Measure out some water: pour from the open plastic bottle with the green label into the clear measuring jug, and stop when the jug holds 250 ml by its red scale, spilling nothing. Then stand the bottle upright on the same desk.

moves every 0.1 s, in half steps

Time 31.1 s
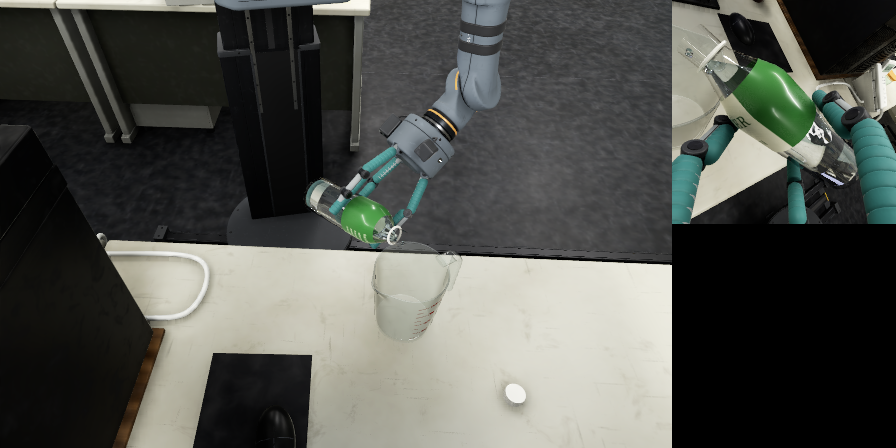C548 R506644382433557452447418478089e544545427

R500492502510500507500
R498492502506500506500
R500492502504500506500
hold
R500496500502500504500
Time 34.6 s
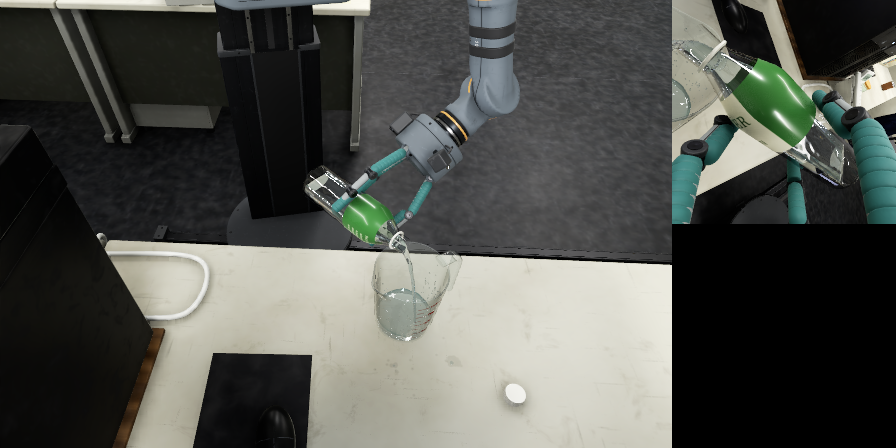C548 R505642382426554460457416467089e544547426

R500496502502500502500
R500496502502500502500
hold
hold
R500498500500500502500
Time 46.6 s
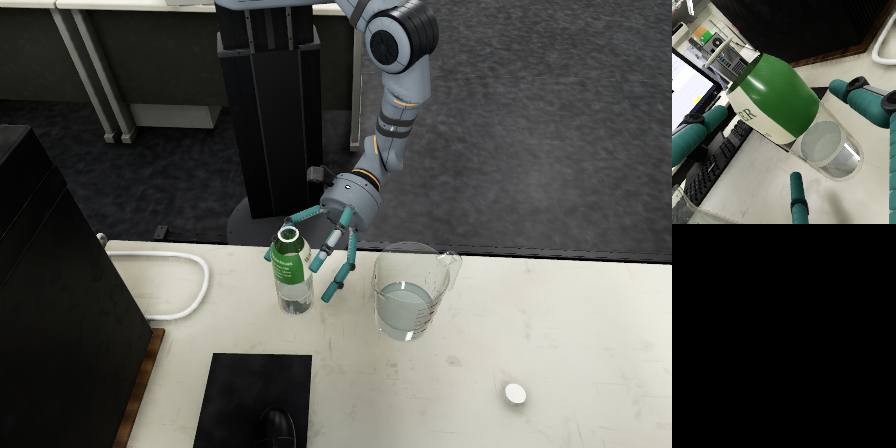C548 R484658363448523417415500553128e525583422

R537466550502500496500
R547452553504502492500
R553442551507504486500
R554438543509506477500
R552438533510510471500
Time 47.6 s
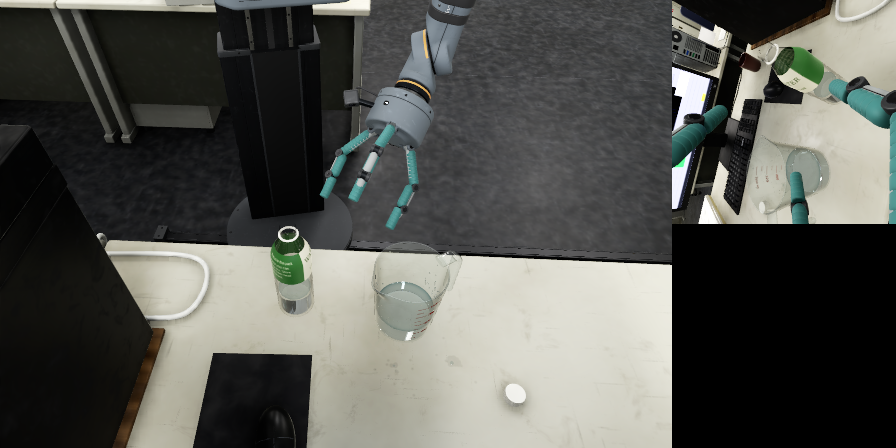C548 R507634379456555429429527565128e541534431

R526482493510518467500
R524486493510518469500
R522488491508520469500
R519490489508520469500
R519492487510520469500
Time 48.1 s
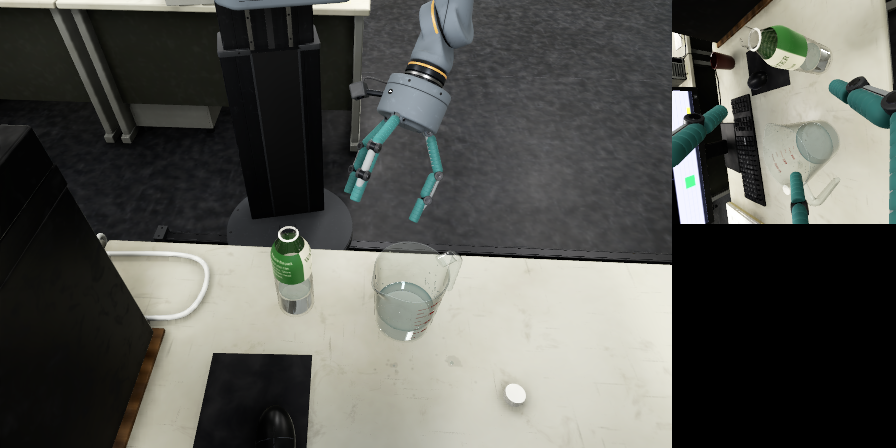C548 R513630377464573442452539579128e532519427

R517496485510522471500
R517498485511524473500
R517500487513524473500
R517500485513524473500
R515502483513524475500
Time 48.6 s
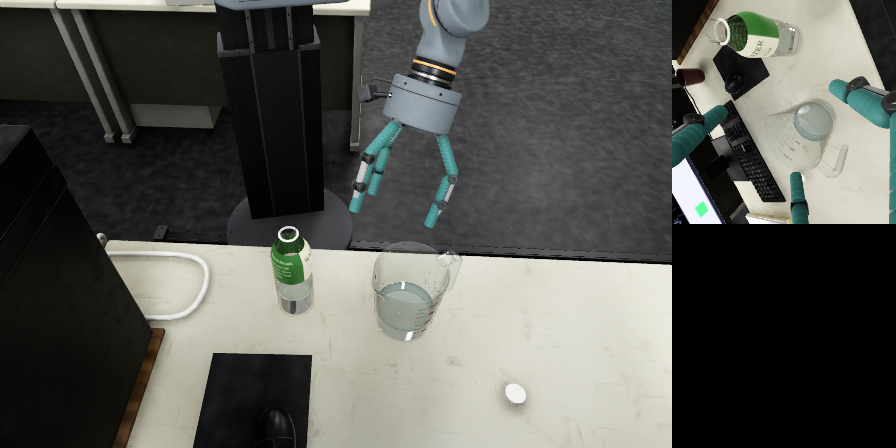C548 R518630373473586457481539590128e522512422

R515504483513526475500
R515506483513526475500
R515508481513528477500
R515510481515528479500
R515512481515528479500
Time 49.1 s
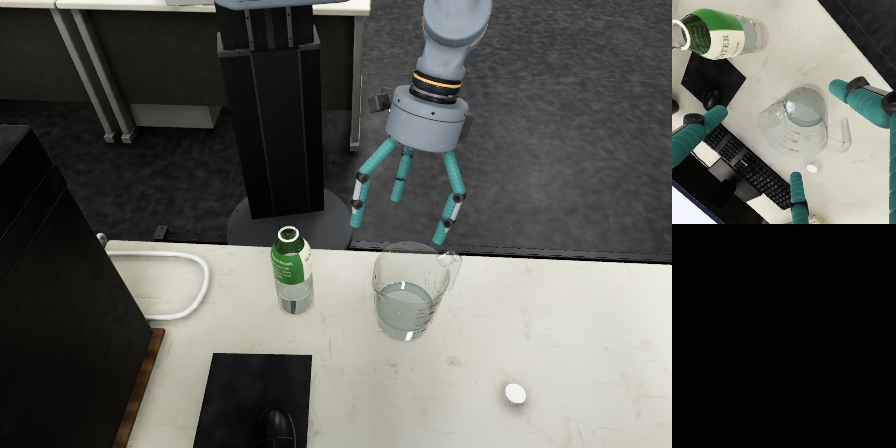C548 R522631368483595474512528595128e516513416

R515512479515530481500
R513514479515530481500
R515518477517530481500
R517522475517528483500
R517526475515526485500
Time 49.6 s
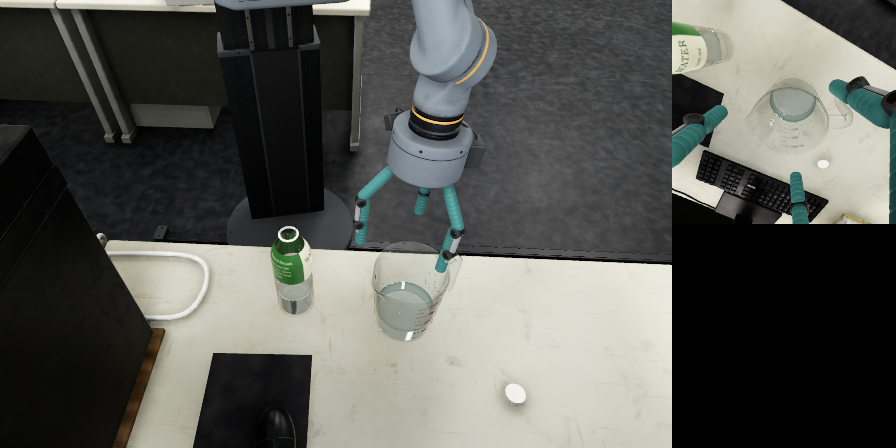C548 R526635362494599492541510590128e510522407

R517526475513524487500
R513524477510518491500
R509520483506512496500
R505512490
hold
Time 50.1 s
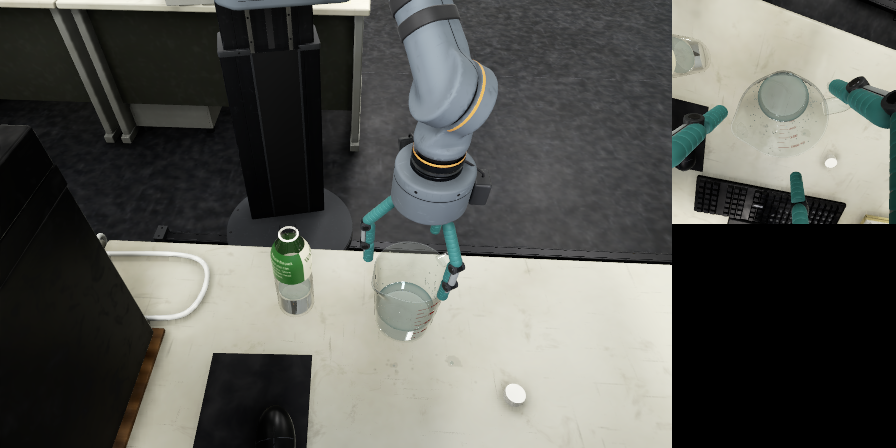C548 R529641357499600501555500584128e508535401

hold
hold
R498506500
R498514500
R498526500
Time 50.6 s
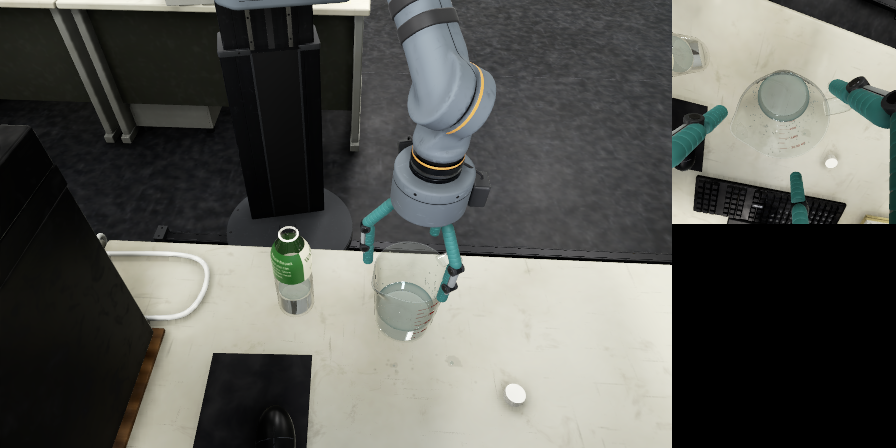C548 R529643357500600500555500584128e508536401

R498536500
R498542500500502498500
R500544500
R500546500
R500544500
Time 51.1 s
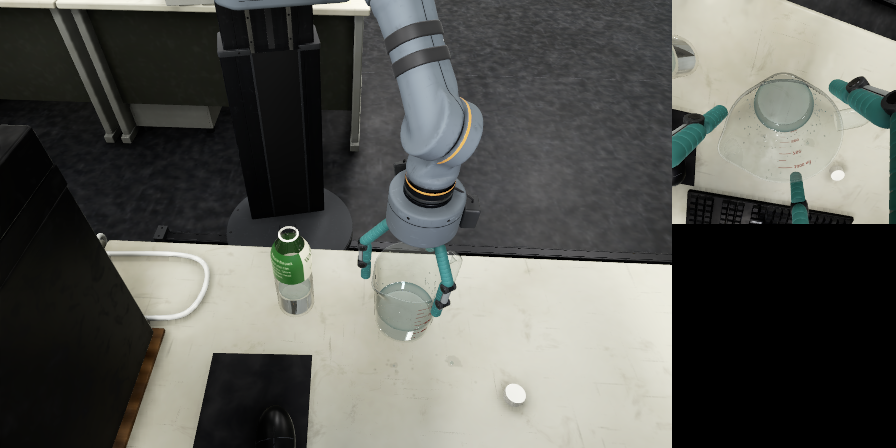C548 R528654357500600501555499583128e508545400

R500540498
R500534498
R500524500
R502514500
hold
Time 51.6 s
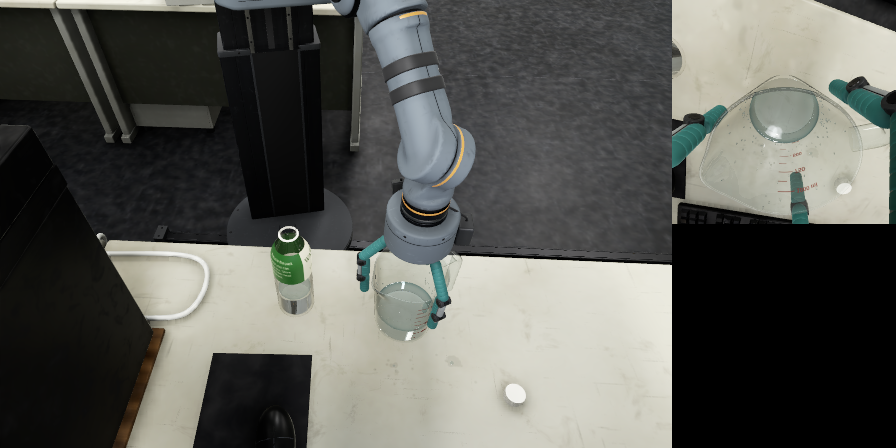C548 R528662357500600500555500583128e508552400

hold
hold
R498500500500500500483
hold
R500500500
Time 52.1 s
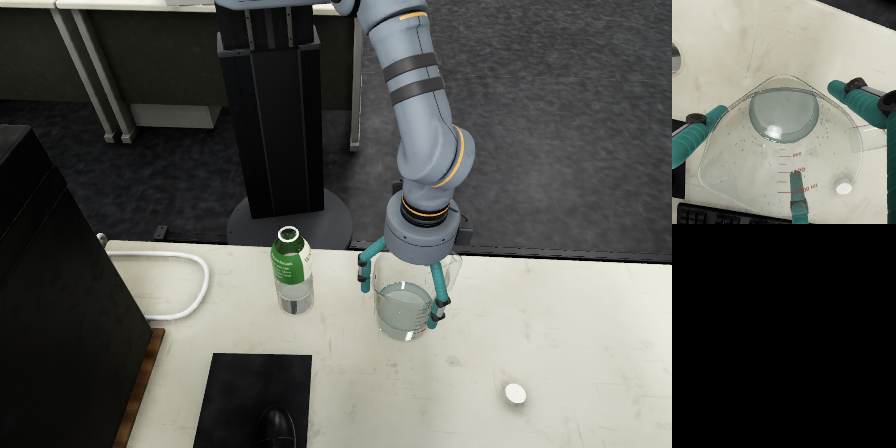C548 R528662357500600500555500583122e508552400

hold
hold
hold
R500500500500500500493
R500500500500500500504
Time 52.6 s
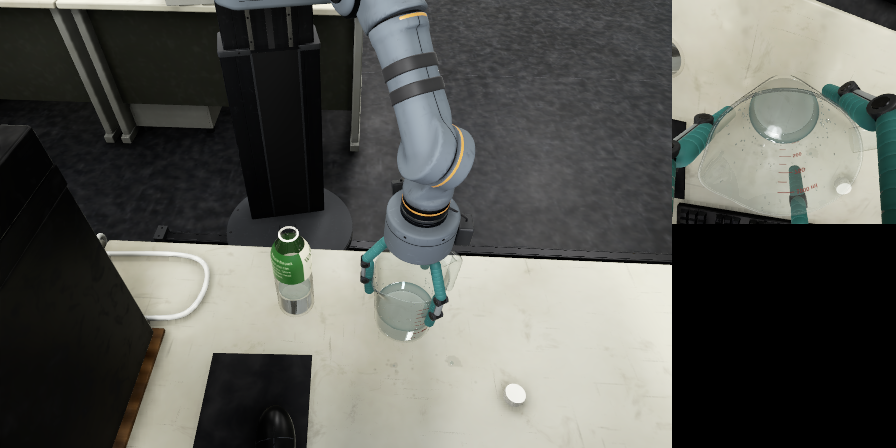C548 R528662357500600500555500583115e508552400

hold
hold
R500496500
R500488500
R498472498500506500500
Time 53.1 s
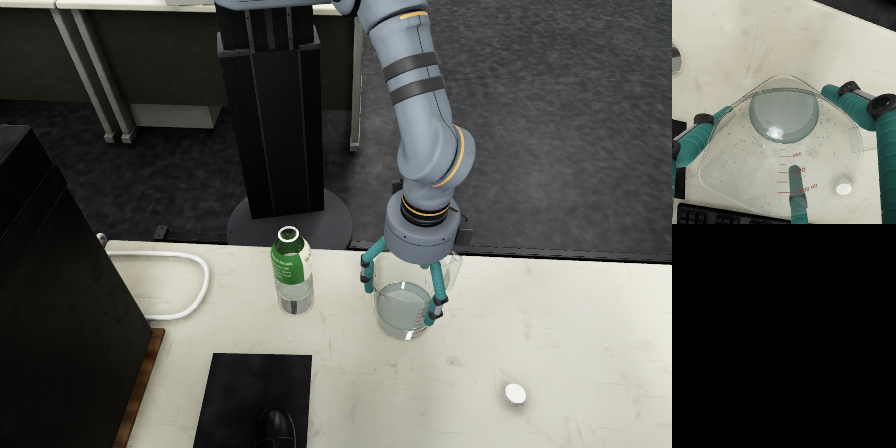C548 R528662357500600500555500583115e508551400

R494454496502514496500
R488444495504522494500
R484444493503528490500
R486450493503530488500
R485458491505530488500
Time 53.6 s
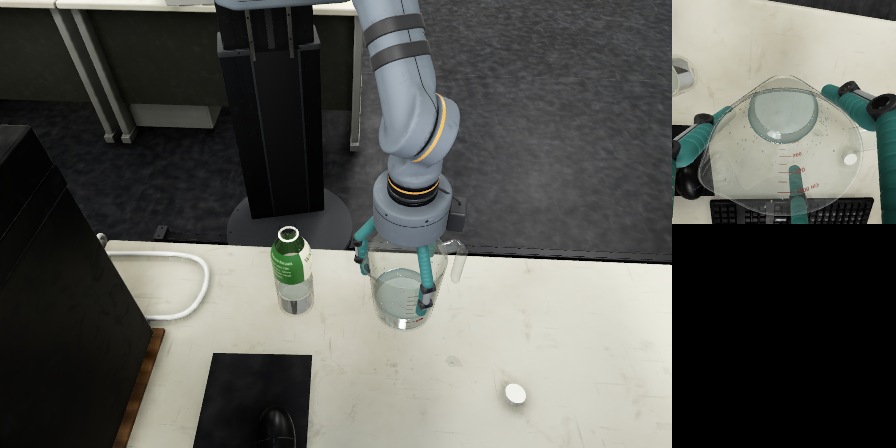C548 R525649356508600501571494570115e503539398

R485462491505530486500
R483464489503530484500
R481466489501530484500
R481468489501530484500
R483470491501528484500
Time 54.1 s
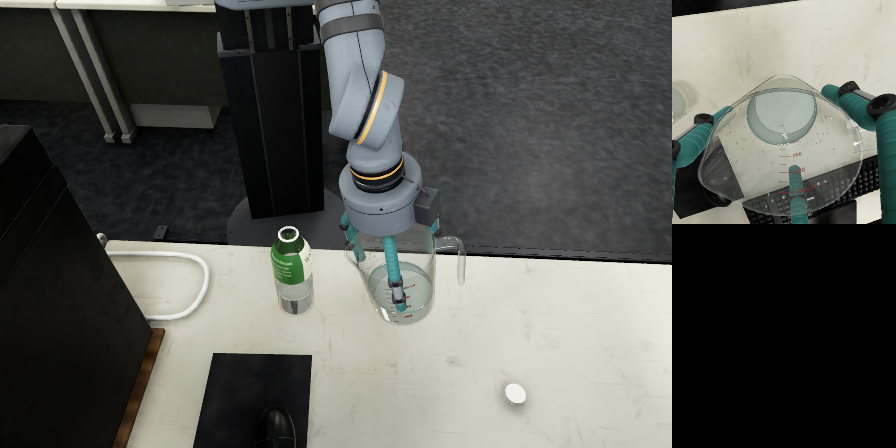C548 R521640353522597500586480547115e493530397

R485474491499524486500
R488478493499520488500
R490484495500512492500
R492492496500506496500
R498496500
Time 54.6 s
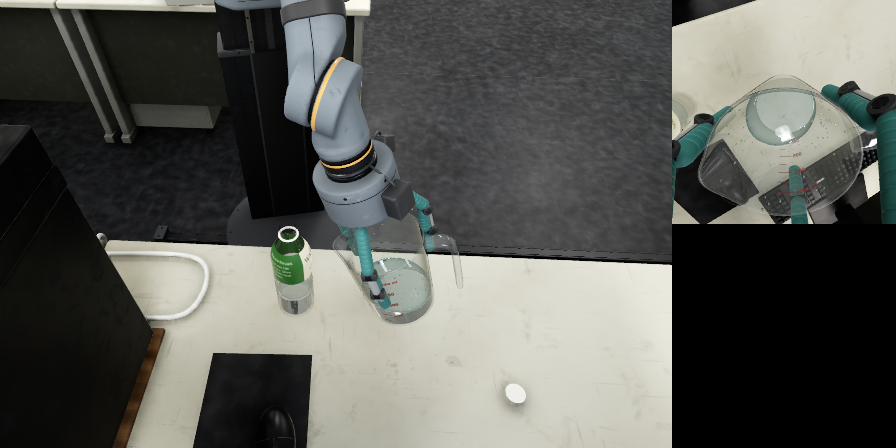C548 R518635351531595495590472534115e487525397

hold
hold
R500496500500500498500
hold
R498494498500504498500
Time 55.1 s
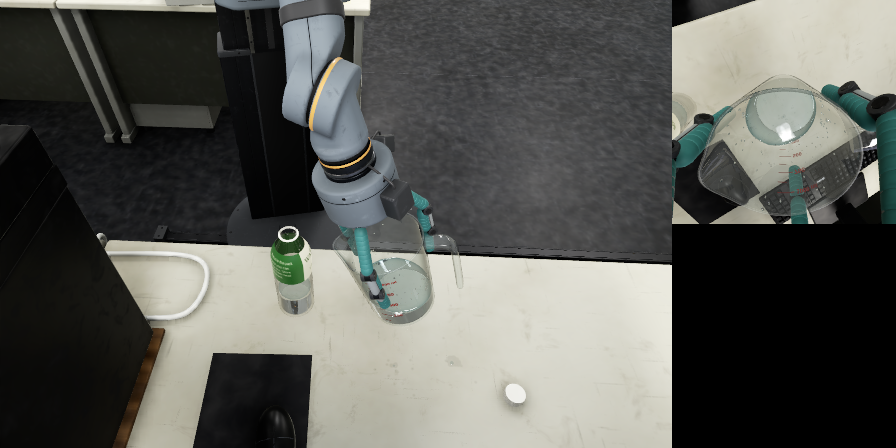C548 R518635351532595495590472533115e486525397

R496492498500508496500
R490486497498512492500
R484482493497516488500
R479478491497520484500
R479476489497524482500
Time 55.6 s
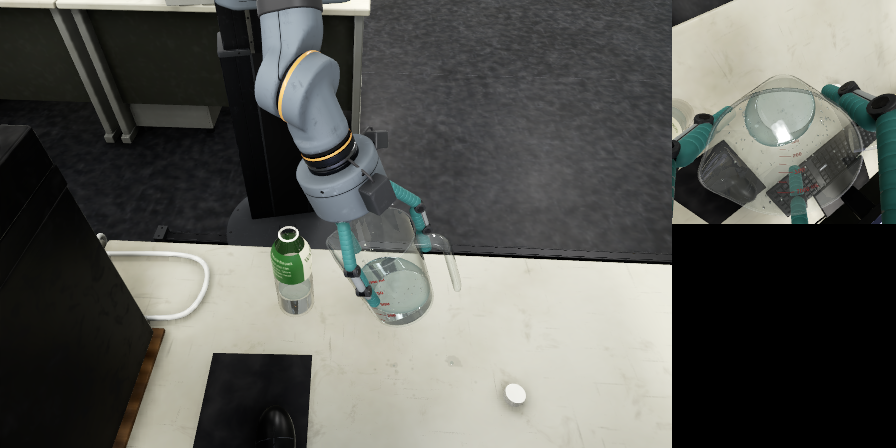C548 R515632349538592488591465522115e482521397

R477476491495524484500
R477476491493524484500
R477478491493524484500
R475478491495524484500
R473478491493524484500
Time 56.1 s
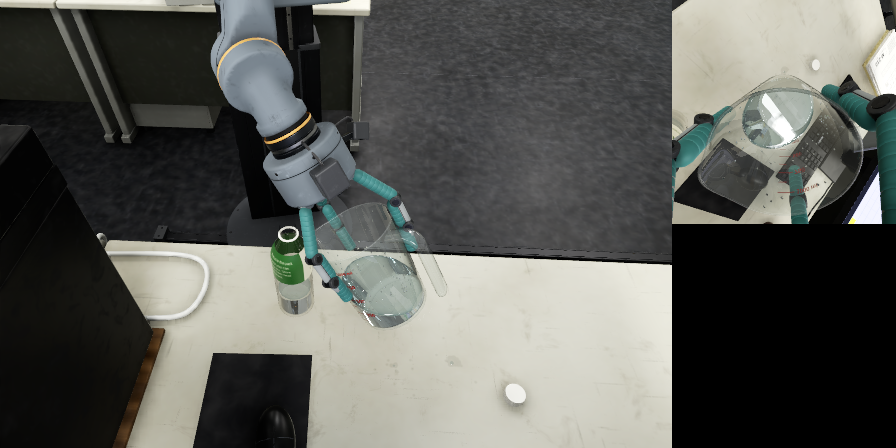C548 R509627346547584473588452504115e474516400

R474480493491524484500
R474482495489524485500
R474482495489524487500
R472482496489524487500
R472482498489524487500
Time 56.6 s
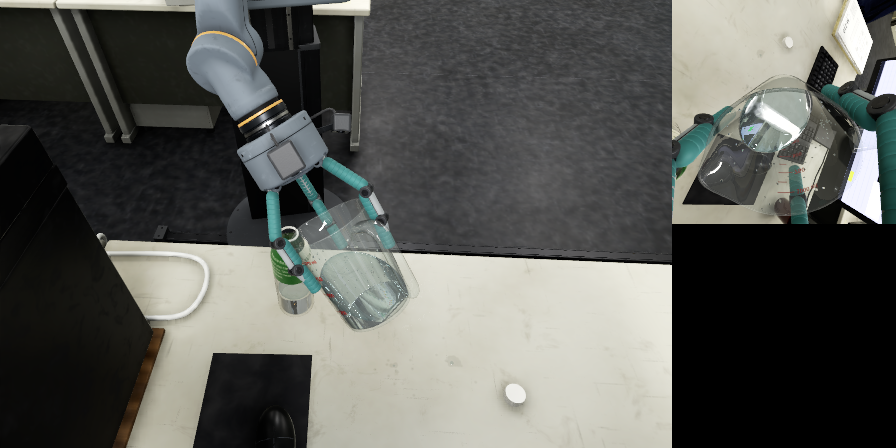C548 R502622345549574454580440490115e469514403

R472486500487522487500
R474488501487520489500
R478490501489518491500
R482492501492514492500
R488494503492510492500
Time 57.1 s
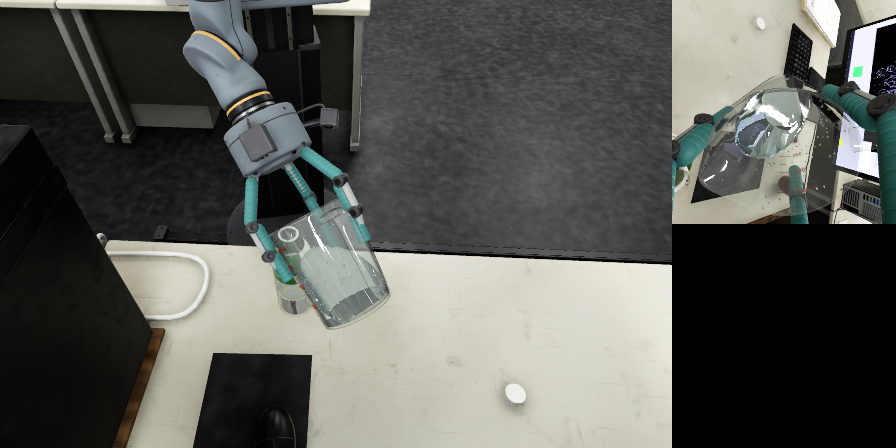C548 R495620345546563438571432483115e466516406

R492496504492506492500
R494498504494502494500
R498498502496500496500
hold
R500496502498500500500
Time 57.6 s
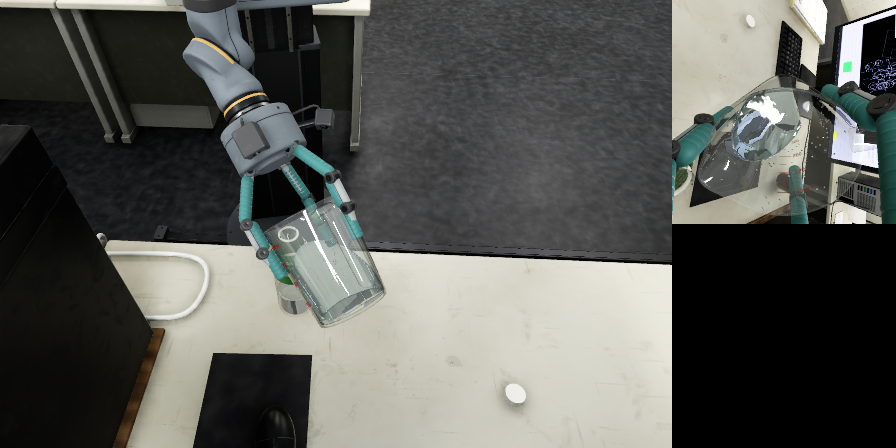C548 R494620345547558434568428484115e464519406

hold
hold
hold
R500498500498500498500
hold
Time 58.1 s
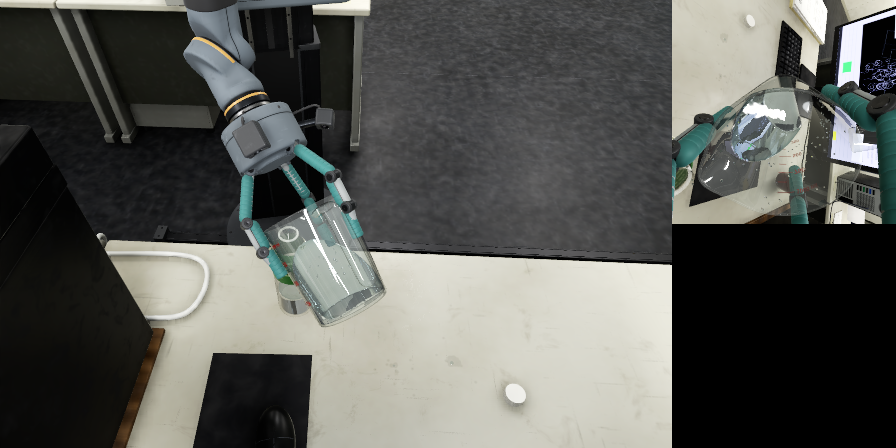C548 R494619345547558434568428484115e464519407

hold
hold
R498498502498500498500
R496500504496500498500
R496502506494500496500
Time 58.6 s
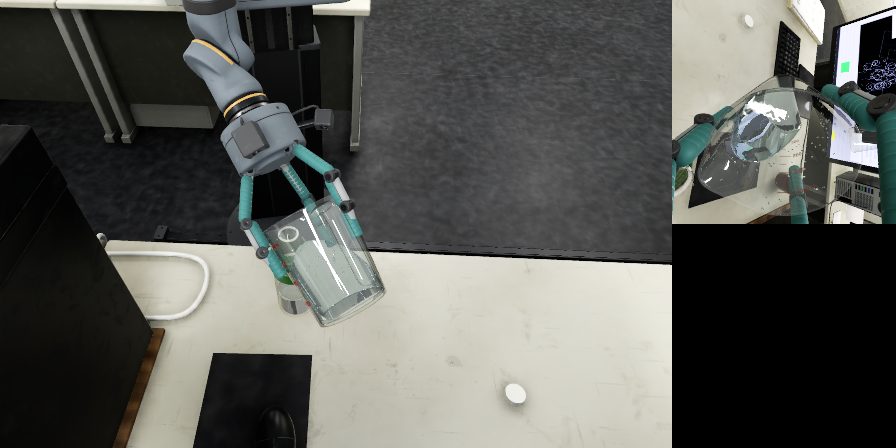C548 R494620345547557433567427486115e463520406

R496502506494500496500
R496502506494500496500
R496502506494500496500
R496500506496500496500
R496498504496500496500
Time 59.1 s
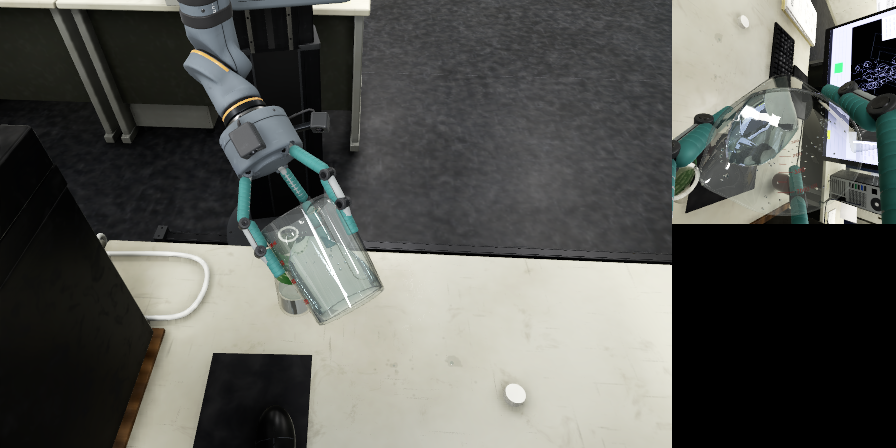C548 R493621347549552430565425489115e460524406

R498496504496500496500
R498494502496500496500
R498494502496500496500
R498494502496500496500
R500496502496500498500
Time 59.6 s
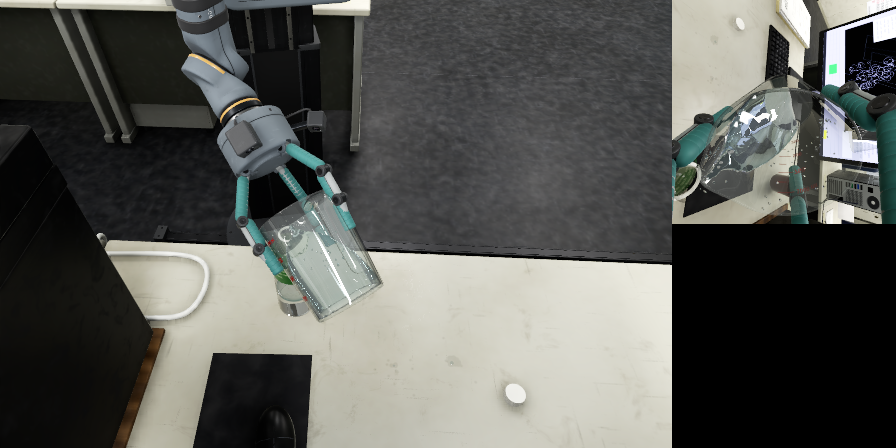C548 R493620347550548428563422492115e458526406

R500496500496500498500
hold
R498496502498500498500
R498496502498500498500
R500496502
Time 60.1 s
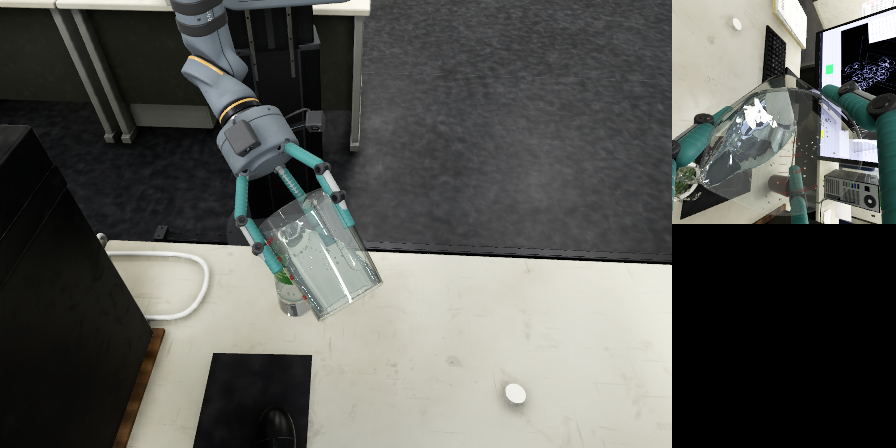C548 R493620347551546427562422493115e458527406

hold
hold
hold
hold
hold
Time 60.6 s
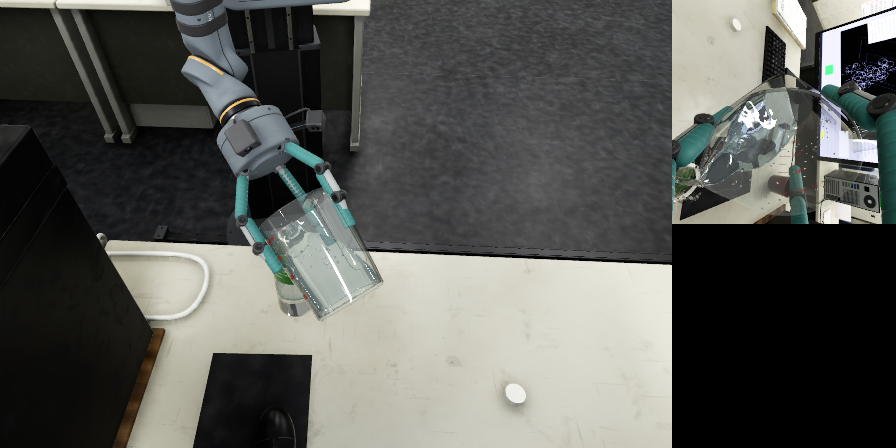C548 R493620347551546427562422493115e458527406

hold
hold
hold
hold
hold
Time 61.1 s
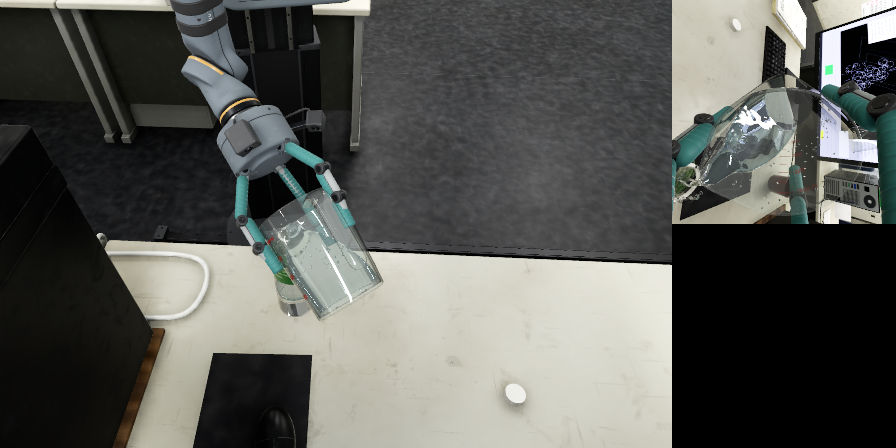C548 R493620347551546427562422493115e458527406

hold
hold
hold
hold
hold
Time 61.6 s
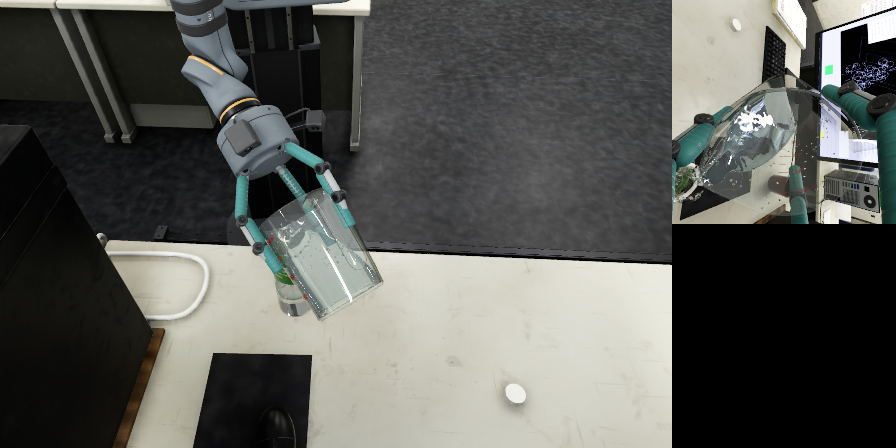C548 R493620347551546427562422493115e458527406

hold
hold
hold
hold
hold
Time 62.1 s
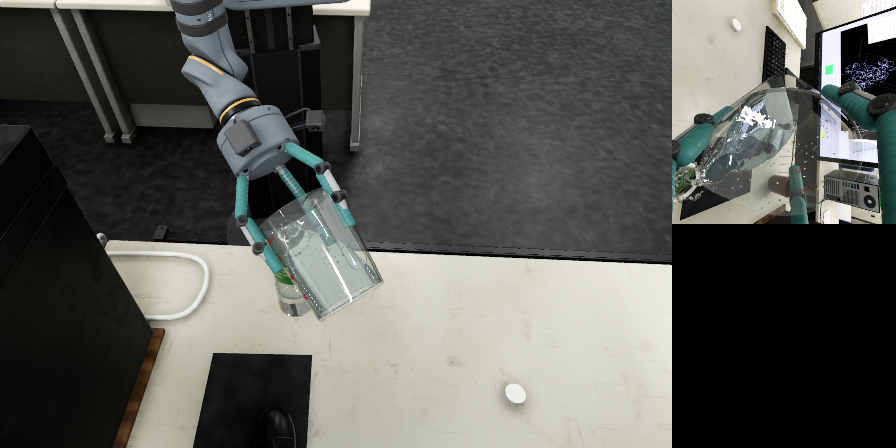C548 R493620347551546427562422493115e458527406

hold
hold
hold
hold
hold
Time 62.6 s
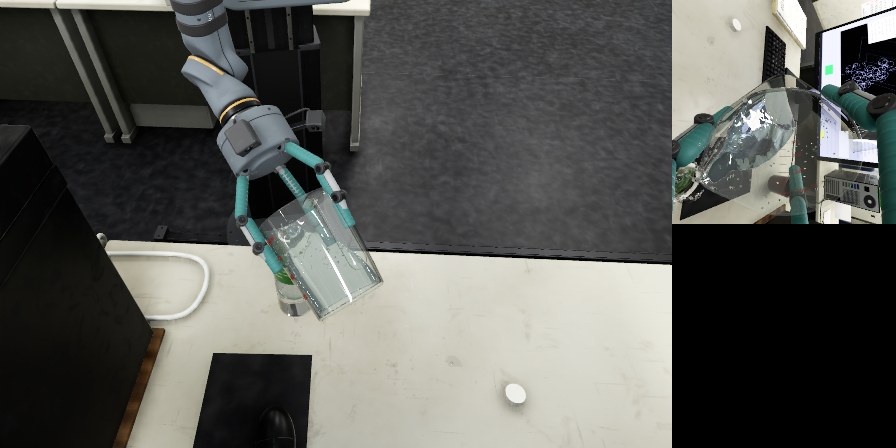C548 R493620347551546427562422493115e458527406

hold
hold
hold
hold
hold
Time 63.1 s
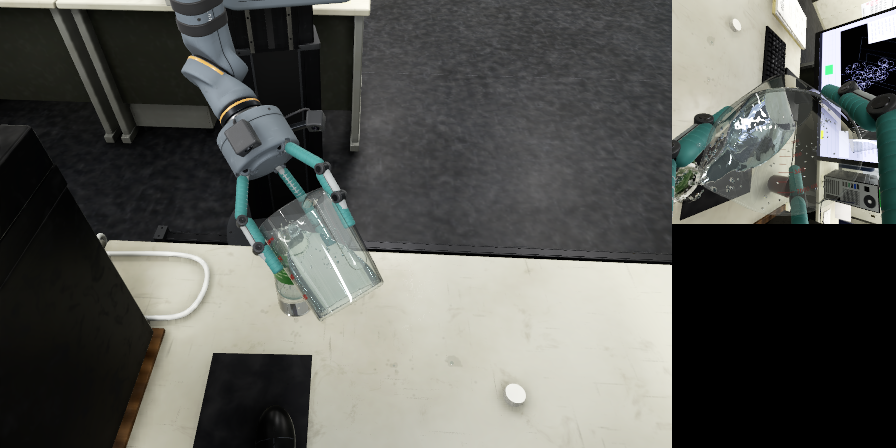C548 R493620347551546427562422493115e458527406

hold
hold
hold
hold
hold
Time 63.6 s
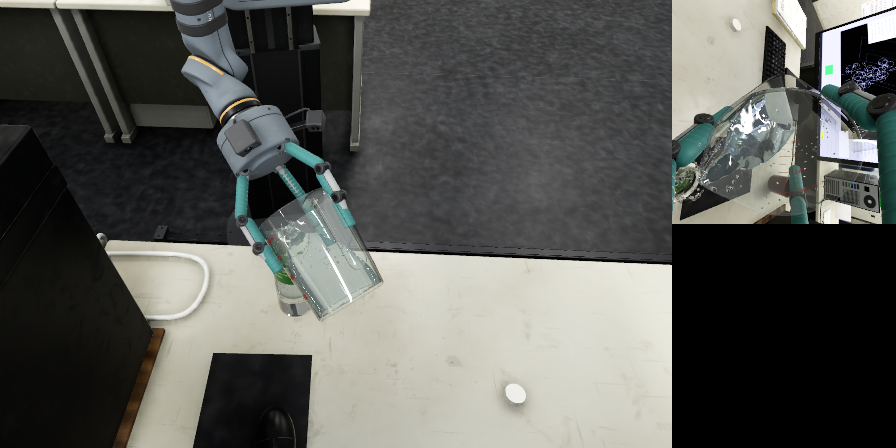C548 R493620347551546427562422493115e458527406

hold
hold
hold
hold
hold
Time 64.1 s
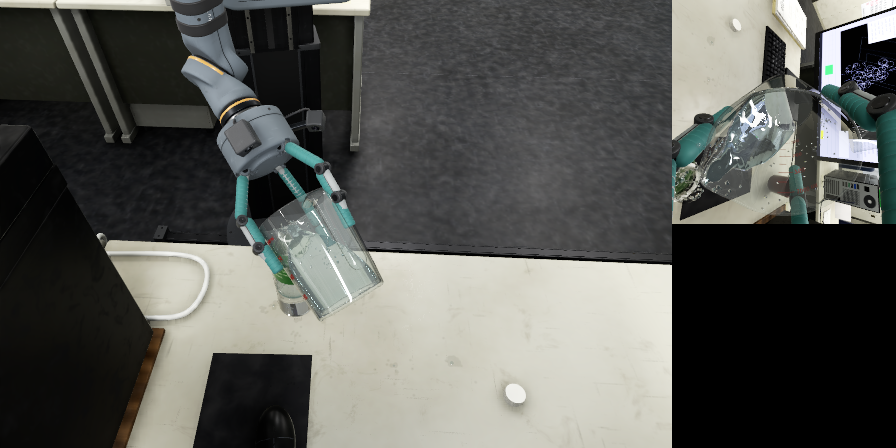C548 R493620347551546427562422493115e458527406

hold
hold
R498500502500500500500
R498502502502500502500
R498504502506500506500
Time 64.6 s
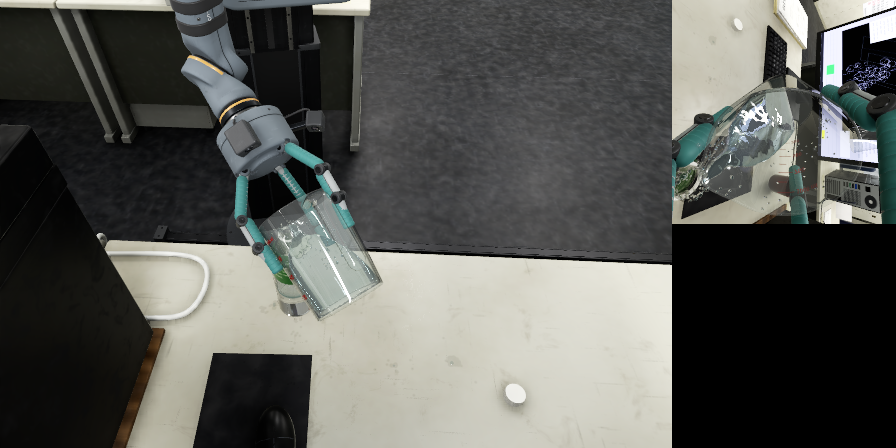C548 R493620348550548428562422492115e458526406

R500508500510500507500
R502508500510500507500
R500506498510500507500
R500502498506500506500
R500500500502500502500
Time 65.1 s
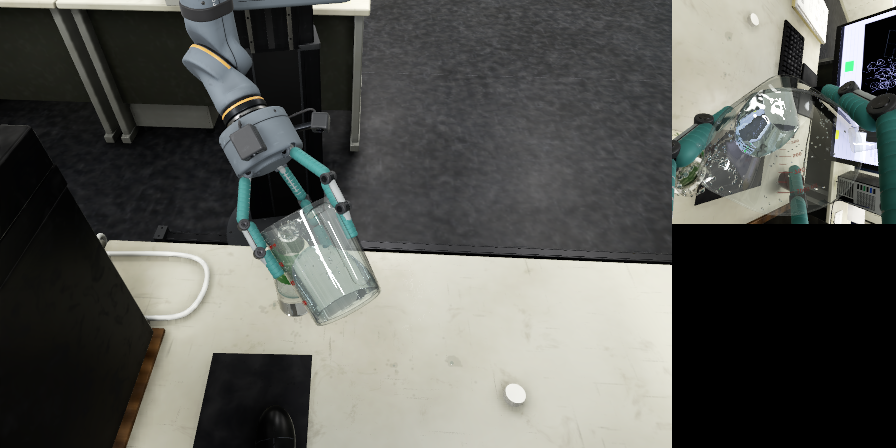C548 R493622347547558433568428485115e462521406

R500500502
R500498502500500500500
R500498500
hold
hold
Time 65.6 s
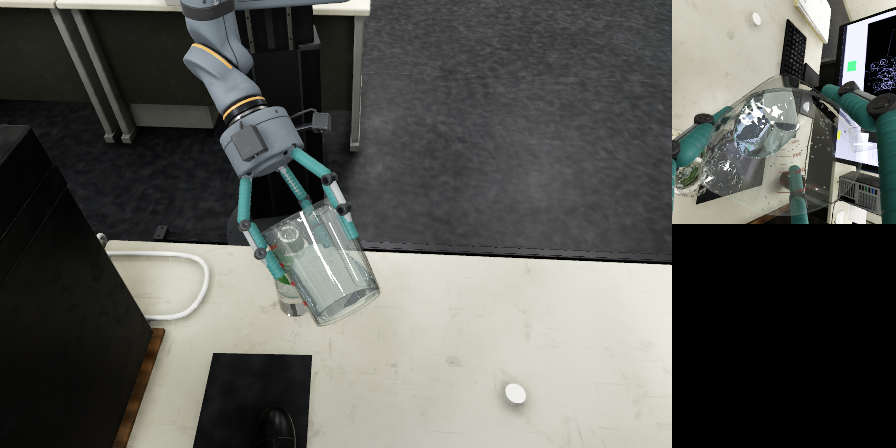C548 R493623347547559434568429485115e462521406

hold
hold
hold
hold
hold
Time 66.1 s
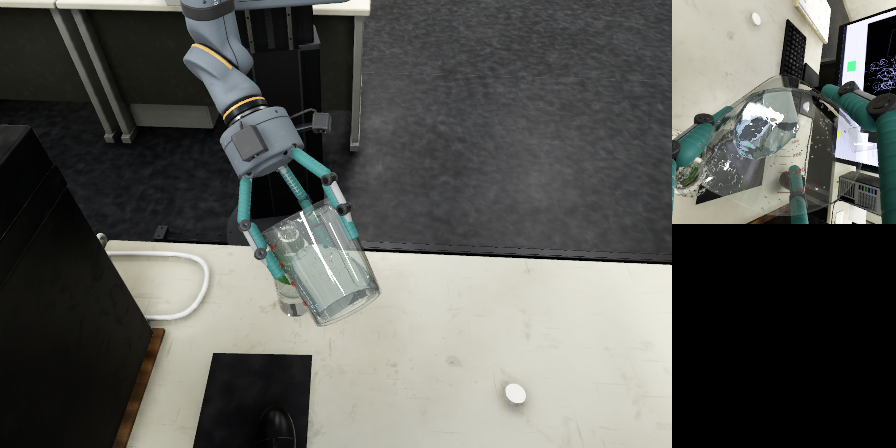C548 R493623347547559434568429485115e462521406

hold
hold
hold
hold
hold
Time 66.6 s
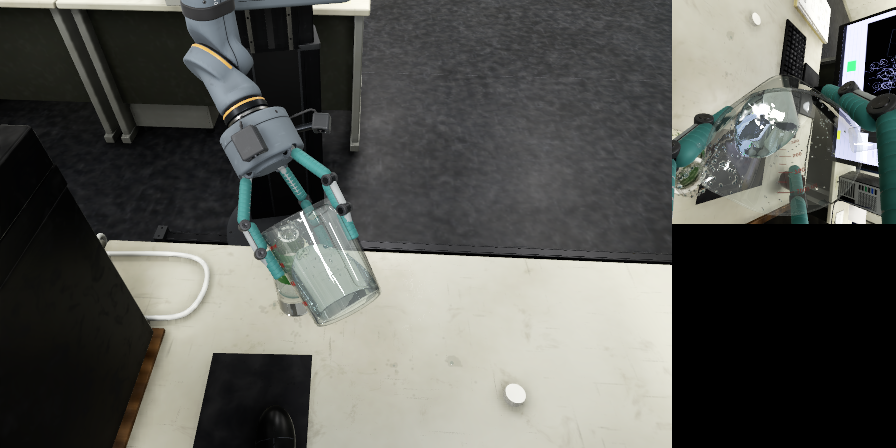C548 R493623347547559434568429485115e462521406

hold
hold
hold
hold
hold
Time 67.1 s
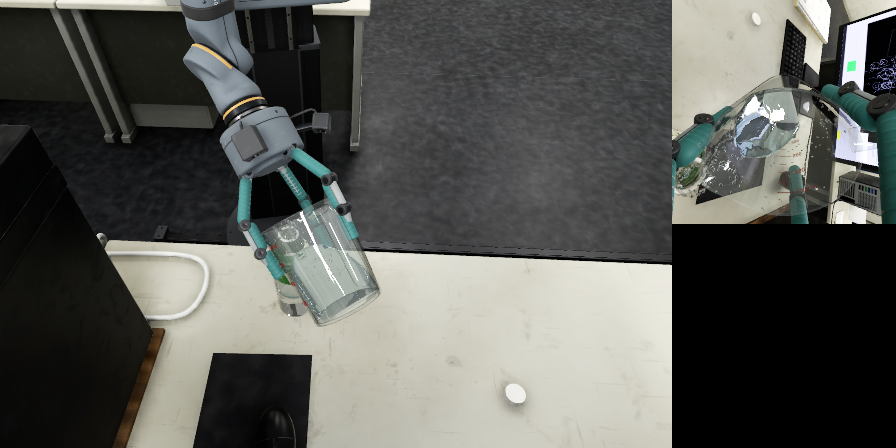C548 R493623347547559434568429485115e462521406

hold
hold
hold
hold
hold
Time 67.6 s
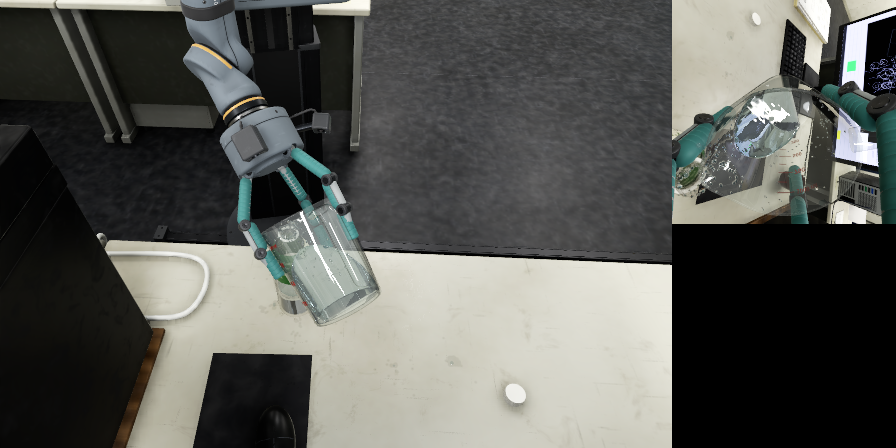C548 R493623347547559434568429485115e462521406

hold
hold
hold
hold
hold
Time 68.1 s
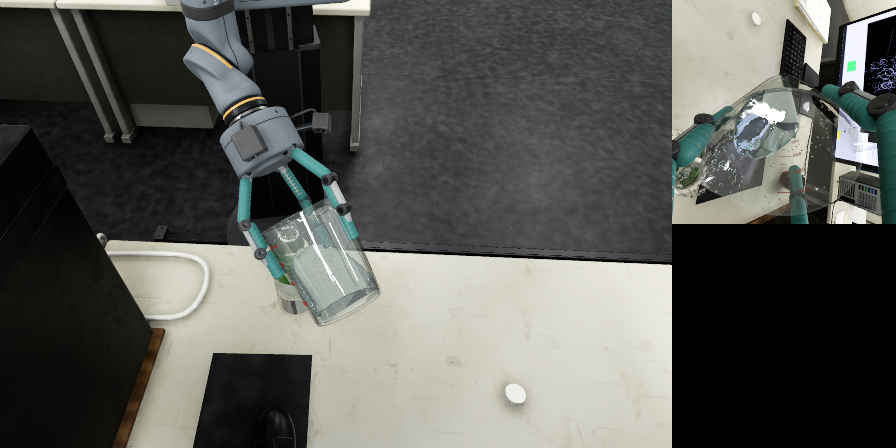C548 R493623347547559434568429485115e462521406

hold
hold
hold
hold
hold
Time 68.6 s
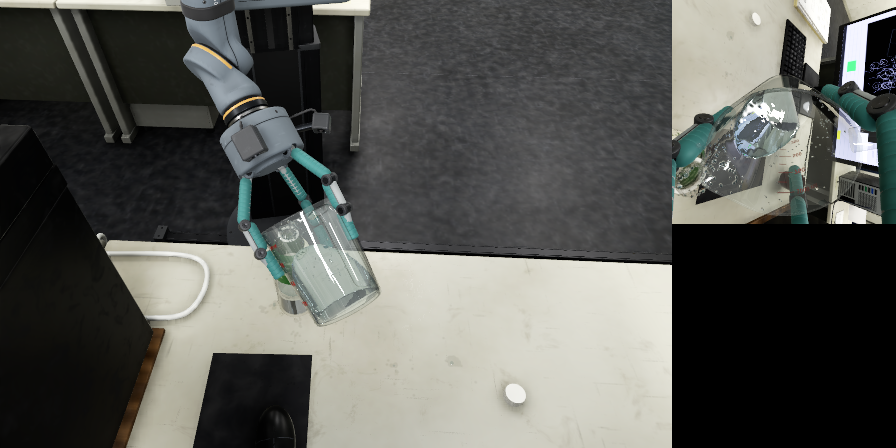C548 R493623347547559434568429485115e462521406

hold
hold
hold
hold
hold
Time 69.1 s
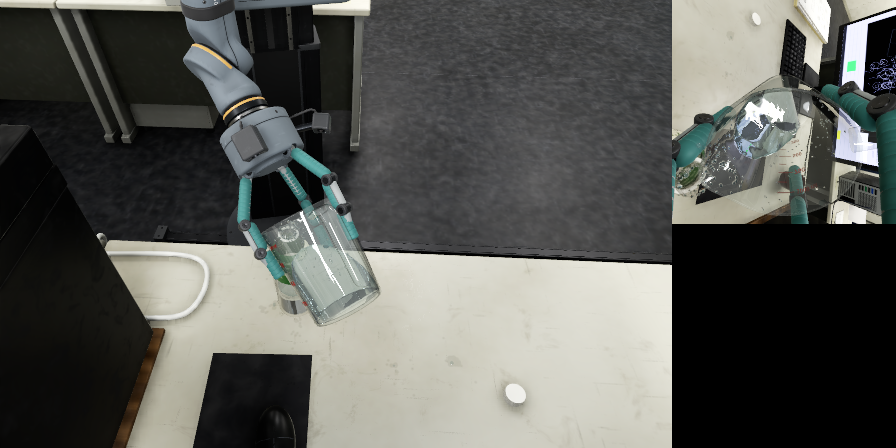C548 R493623347547559434568429485115e462521406

hold
hold
hold
R504498500502496500500
R510500499504492504500
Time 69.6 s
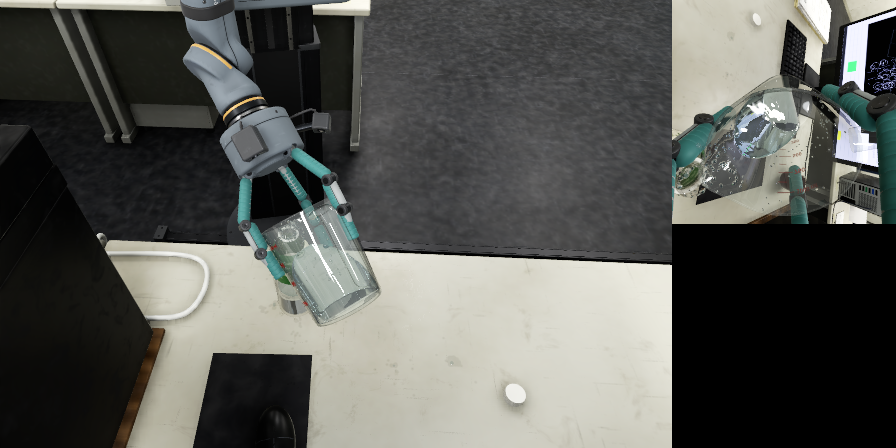C548 R493623347547559435568429485115e462521406

R518502499508486508500
R524504499511480509500
R530506500513476513500
R532508500515474515500
R534510504513472515500
